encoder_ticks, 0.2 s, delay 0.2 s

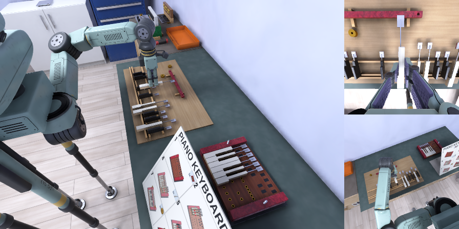R joints -91 111 72 111 64 98 -24, 587 215 116, 0 1 -100, -1 -100 -1, 13. Torso joints 591. Base. Camera 497 -503 641, 16 66 -73, 96 -28 -4
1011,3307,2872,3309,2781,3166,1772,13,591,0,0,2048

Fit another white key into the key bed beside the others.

1176,3324,2891,3289,2774,3148,1631,0,590,0,0,2048
